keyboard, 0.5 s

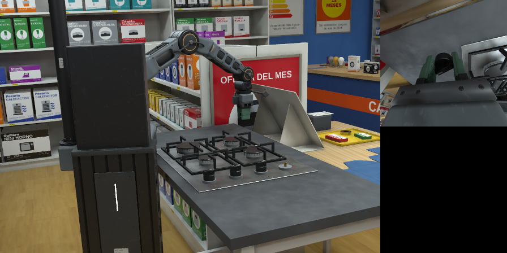R 223 382 1849, 0 100 1, 26 1 -97, 35. Base. Camera 470, -1 22 98, 100 5 0

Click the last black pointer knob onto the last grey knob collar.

> d20 s134 e32 x13
